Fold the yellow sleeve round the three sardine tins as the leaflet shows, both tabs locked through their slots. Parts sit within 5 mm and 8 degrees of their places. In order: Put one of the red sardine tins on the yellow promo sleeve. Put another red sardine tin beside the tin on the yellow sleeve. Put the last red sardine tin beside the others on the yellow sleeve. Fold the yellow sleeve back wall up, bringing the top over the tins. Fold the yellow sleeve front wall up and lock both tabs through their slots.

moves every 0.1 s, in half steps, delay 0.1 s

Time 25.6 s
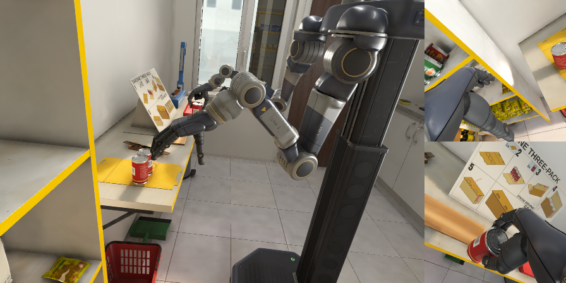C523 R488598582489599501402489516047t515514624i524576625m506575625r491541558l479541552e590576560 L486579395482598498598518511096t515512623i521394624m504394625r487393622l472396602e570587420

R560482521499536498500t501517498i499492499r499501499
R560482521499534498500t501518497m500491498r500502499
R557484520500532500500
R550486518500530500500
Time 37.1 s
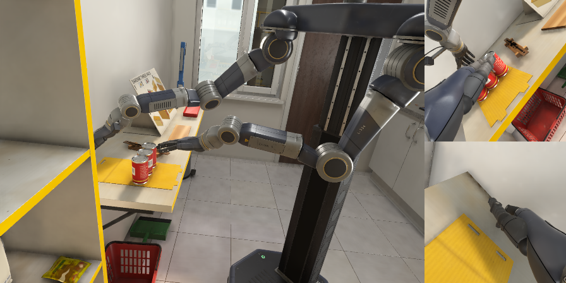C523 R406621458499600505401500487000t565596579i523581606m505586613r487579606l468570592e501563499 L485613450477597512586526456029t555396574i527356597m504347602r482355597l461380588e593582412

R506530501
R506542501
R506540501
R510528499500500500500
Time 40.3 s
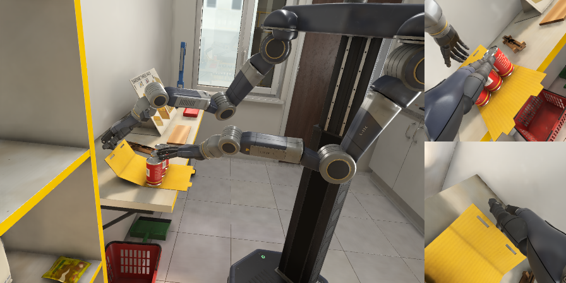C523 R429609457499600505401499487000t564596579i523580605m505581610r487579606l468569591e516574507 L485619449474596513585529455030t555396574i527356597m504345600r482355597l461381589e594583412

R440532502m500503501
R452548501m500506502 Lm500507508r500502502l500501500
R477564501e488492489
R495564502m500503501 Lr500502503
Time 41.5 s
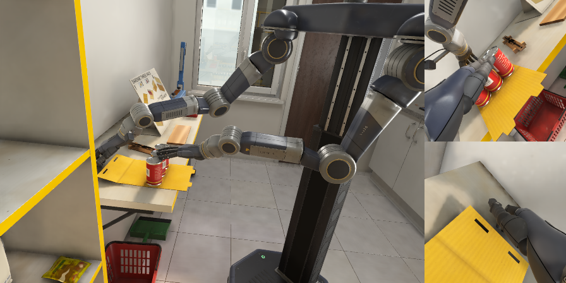C523 R417629458499600505401500487000t564596579i523580605m505584611r487579606l468569591e509570502 L485619449474596513585529455029t555396574i527356597m504346601r482355598l461381590e594583412

Lr500504504
Lr500503503l500497496
Lm500507508r500501500
Lm500507507
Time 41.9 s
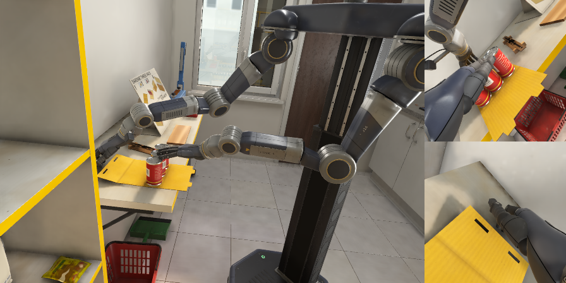C523 R417629458499600505401500487000t564596579i523580605m505584611r487579606l468569591e509570502 L485619449474596513584529455029t555396574i527356597m504346602r483356599l460380589e594583412

Lm500506507
R504498497
R510504499 Lm500506506r500502502
R514510499 Lm500508508
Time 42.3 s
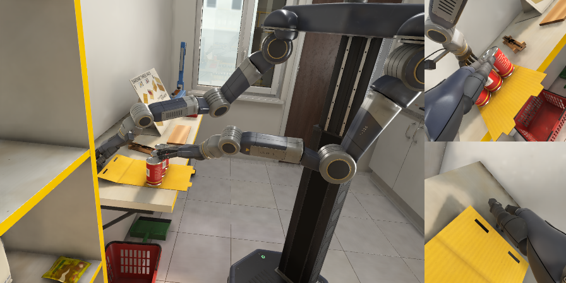C523 R417628457499600505401500487000t564596579i523580605m505584611r487579606l468569591e509570502 L485619449474596513585529455030t555396574i527356597m505345601r482355597l461380588e595583412

R513506500 Lm500509509
R511498501 Lm499507507r500502502
R509494500 Lm499507506r500499500
R507486499 Lm499506505r500501501
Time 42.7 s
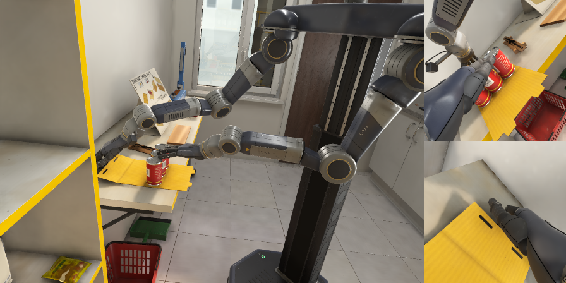C523 R420630457499600505401500487000t564596579i523580605m505584611r487579606l468569591e511572502 L485619449473595513584530455029t555396574i527356597m505348604r483357599l461380588e595583412

R510472499 Lm500505504r500498499
R514454499 Lm500504503
R523440499 Lm500503502
R532430499e507502517 Lm499502501r500499499
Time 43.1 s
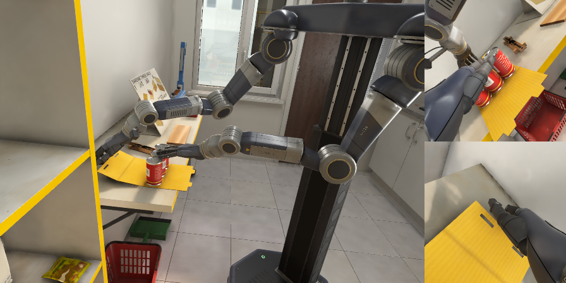C523 R422624457499600505401500487000t564596579i523580605m505584611r487579606l468569591e513573504 L485619449473595513584530455029t555396574i527356597m504347603r482355598l461379588e595583412

R544426499 Lm499501500r500498498
R556428498 Lm499501499
R564436496 Lm500500498
R568444496 Lm500501499
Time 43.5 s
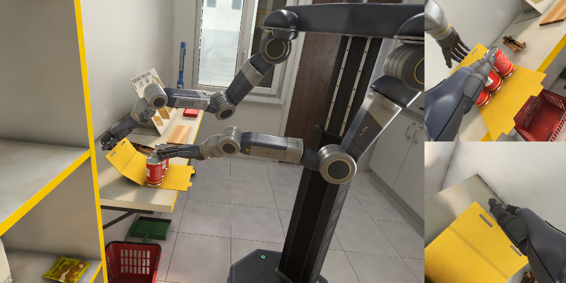C523 R431608457499600505401499487000t564596579i523581605m505584611r487579606l468569591e517575507 L485619449474596513584529455030t555396574i527356597m504346601r482354597l461379588e595583412

R573454496 Lm500500497r500501501
R576464498i500499501 Lm500499497
R579474497e535518503 Lm500501498l499498497
R579482497 Lm500502501r500501501l499498496
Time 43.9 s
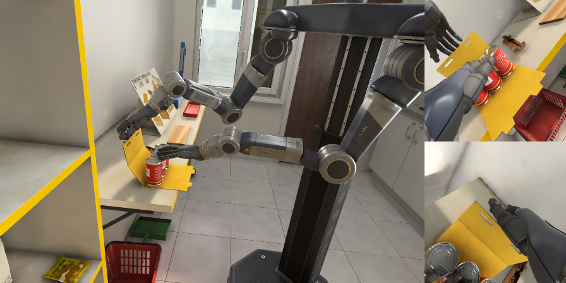C523 R446598456498600505401499487000t564596579i523581605m505584611r487579606l468569591e524579508 L485620449475596513585528455031t555396574i527356597m504344597r482354596l461379588e594583412

R567490498i500499500 Lm500502504r500502502
R556498498 Lr500501501l499498496
R545502497i500499499 Lm500502504r500503502l500501500
R539504498 Lm500502503r499501500
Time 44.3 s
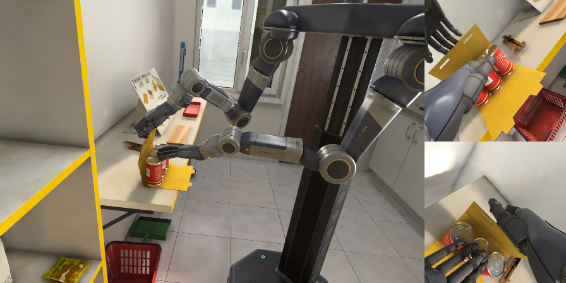C523 R461596456499600505401499487000t564596579i523580606m505584611r487579606l468569591e534583507 L485620449475596512585528455030t555396574i527356597m504344598r483354596l460379588e594583412

R535504498 Lm500501502r500503501l500498497
R530504498 Lm500501503r499501499l499496495
R519502499 Lm500503504r499500497
R510500499 Lm500505506r499500498l499497495
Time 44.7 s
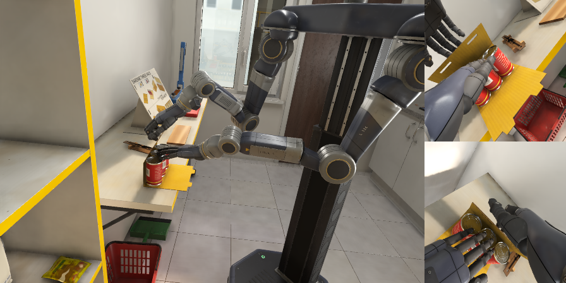C523 R468597455499600505401500487000t564596579i523581605m505584611r487579606l468569591e541586504 L485620449475596512585528455031t555396574i527356597m504343598r482354595l461379588e594583412

Lm500504505r500499497l500500499
Lm500506507r500500502l500501500
R503500499 L504502500m500506508r501501504l500498497
L504488502m500507508
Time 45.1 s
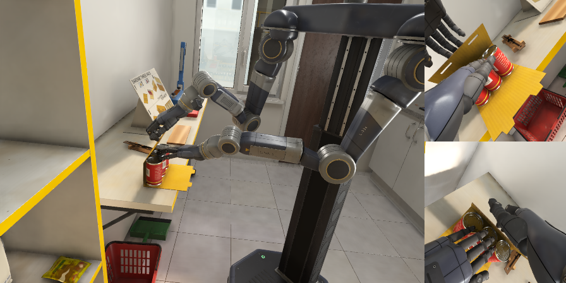C523 R469597455499600505401500487000t564596579i523581605m505584611r487579606l468569591e542586504 L485620449475596513585528455031t555396574i527356597m504344598r482353593l460380588e594583412

L504474502498498495500m500506507l500497495
L506466501r500501501l499498497
L513466500500500500500l500501501
L541482499501500503500m500498497l499498497
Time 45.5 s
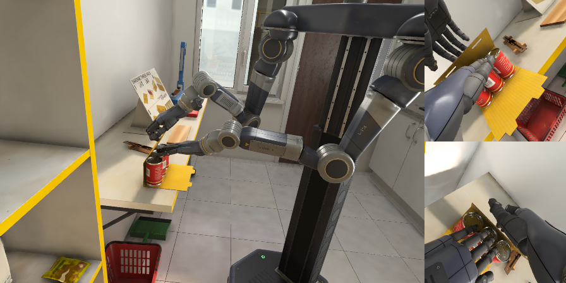C523 R469597455499600505401500487000t564596579i523580605m505584611r487579606l468569591e542586504 L485615449477597512586526456028t555396574i527356597m504350606r482355597l461379588e593582412

L570504497503500504500m500497496
L588526497505500507500
L591546499505500512500
L587562499507500513500l500498497
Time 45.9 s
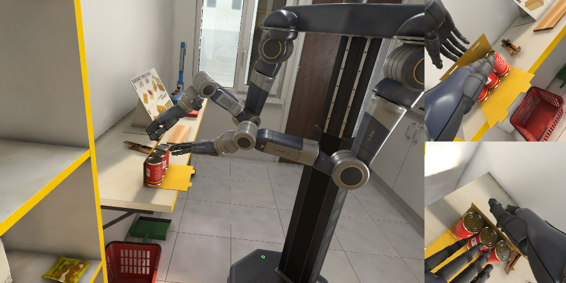C523 R469597455499600505401500487000t564596579i523580605m505584611r487579606l468569591e542586504 L498615449473595514585530456029t555396574i527356597m504347602r482355597l460379588e607587410

L579572497507500513500
R504500500 L567582498506500510500
R506500501500498500500 L555588500504500509500
R509504500 L530588500
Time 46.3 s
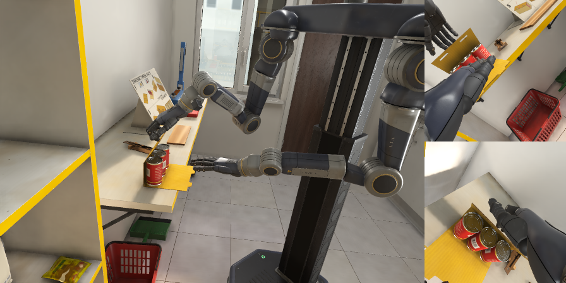C523 R469597455499600505401500487000t564596579i523581605m505584611r487579606l468569591e542586504 L515631449465592518581540458029t555396574i527356597m504347602r482355597l461379588e628589409

R512506499 L504586500
R512510499 L475562500
R513512500 L452528501
R513514500 L452498501
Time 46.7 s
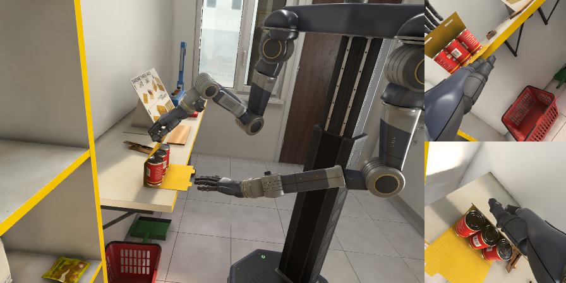C523 R471598455499600505401500486000t564596579i523580604m505584611r487579606l468569591e546587503 L516649449463591519581542458029t555396574i527356597m504347602r482355597l461379588e626589409

R513514500i500499501 L468476501
R513512500 L481458501
R512510499 L486444501r500500501
R509510500 L481442501
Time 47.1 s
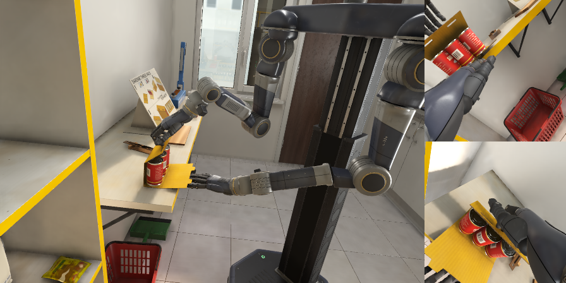C523 R473601455499600505401500486000t564596579i523580605m505584611r487579606l468569591e553588499 L508645449463591519581542458029t555396574i527356597m504347602r482356598l461379588e619589409

R507510499 L474444502r500500499
R504508500i500501500 L462450502502500501500r500501501
L453458502r500499499
L455472503r499498497
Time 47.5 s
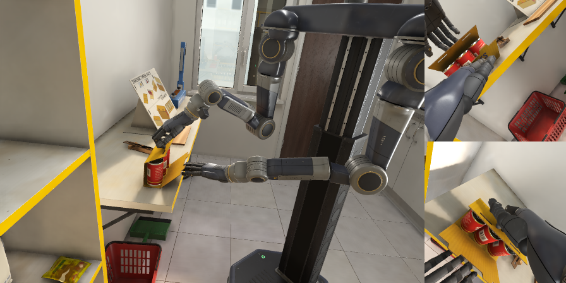C523 R474603455499600505401500486000t564596579i523579605m505584611r487579606l468569591e556588497 L502633449463591519581542458028t555396574i527356597m504348603r483357599l461379588e615588410

L461482502r499498498
L474488502m500498498r499498497
R504500500 Lr499498497
hold
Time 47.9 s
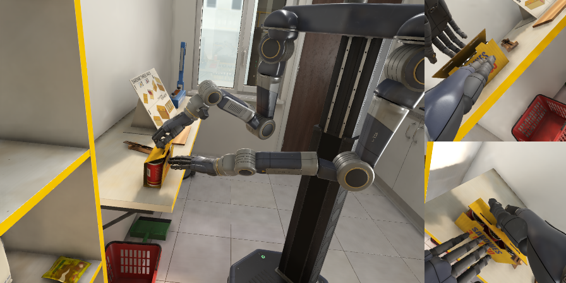C523 R474603455499600505401500486000t564596579i523580605m505584611r487579606l468569591e556589497 L493629450463591519581542458029t555396574i527356597m504347602r483356599l461379588e607587411

hold
hold
hold
Rm500499500 Lr500499500
L504500500r500500501
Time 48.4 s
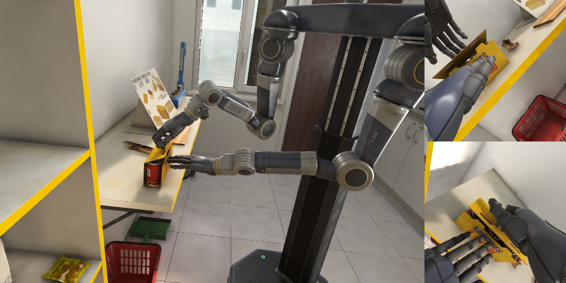C523 R474603455499600505401500486000t564596579i523580605m505585611r487579606l468569591e557589497 L493629450462591520580542458029t555396574i527356597m505346602r482355597l461379588e607587411

Lr500500499
Lr500499498
Lr500499498
Rm500498500 Lr499500500
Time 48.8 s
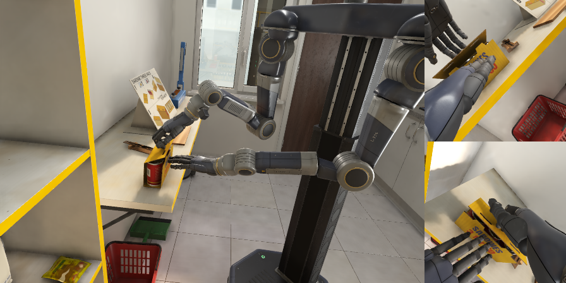C523 R474603455499600505401500486000t564596579i523580605m505585611r487579606l468569591e557589497 L493629450462591520580542458029t555396574i527356597m505346601r482355596l461379588e608587411

R503502499 L501498498r500500501
R502506496 L499498497
R502510496500502500500 L498498495500502500500
R504508497 Lr499500499
R505506498 L499500497m500500501r499499499
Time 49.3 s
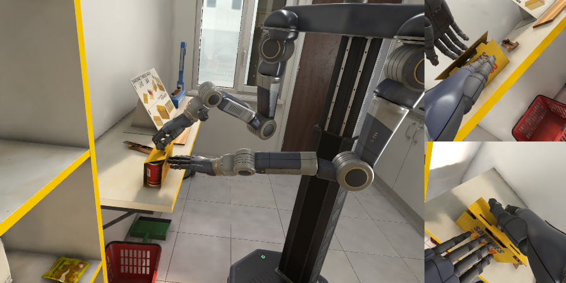C523 R474605455499600505401500487000t564596579i523580605m505583610r487579606l468569591e557589497 L493629449463591520580542457029t555396574i527356597m505346601r483355598l461379588e607587411

R505506498m500501501 Lr498499498
Lr498500499
Rm500501501 L498496499r498501500
L496498500m499503503r499500498
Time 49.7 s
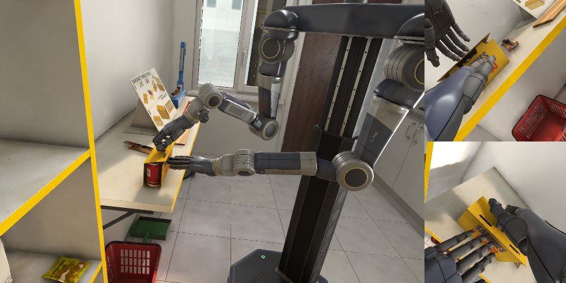C523 R474606454499600505401500487000t564596579i523580605m505583611r487579606l468569591e559589496 L492629449462591520580542457029t555396574i527356597m505346602r482356599l461379588e607587411

Rm500501501 L496498500m499503503r501500500
R504502502 Lm499502501r501500500
R504506500m500502501 L502500501m499499498r500497496
R504508500 L504500500m499497496
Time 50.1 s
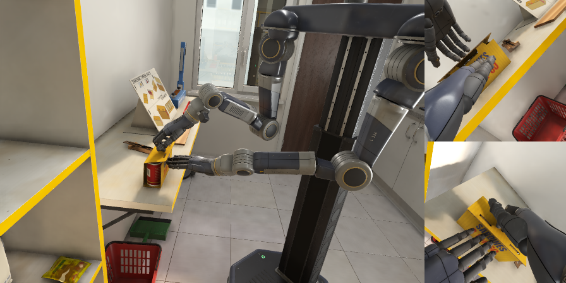C523 R475606454499600505401499487000t564596579i523580605m505584611r487579606l468569591e559589495 L491629449462590520580543458028t555396574i527356597m505349605r483359602l461379588e606587411

Rm501502502
Lr500497496
hold
Lm500500501l500501500
R503504499 Lm500501501
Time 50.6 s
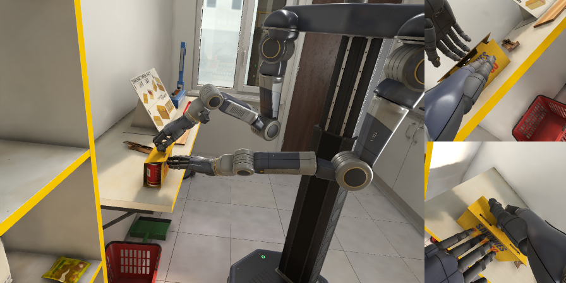C523 R475606455498600505401499487000t564596579i523580605m505584610r487579606l468569591e560589494 L492629449463591520580542458029t555396574i527356597m504347602r483358601l461379588e606587411

R498500499 L503500499m501500500l499498497
R494496499m500502503 L504500500l499496495
R494492499 L506500501m500499499
R497492501 L506500501
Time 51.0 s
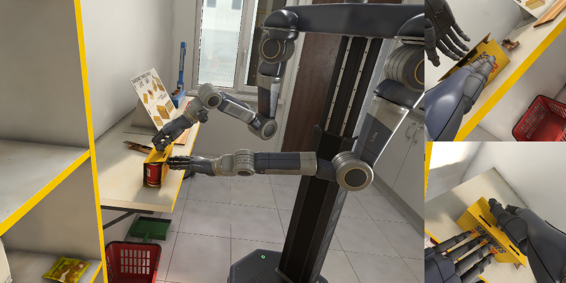C523 R473605454499600505401500487000t564596579i523580605m505585612r487579606l468569591e558589496 L492629449462591520580542458029t555396574i527356597m505347602r483358601l461380589e607587411

R500494500
R502496501m499500500 L504498500
hold
R502500501m499500499
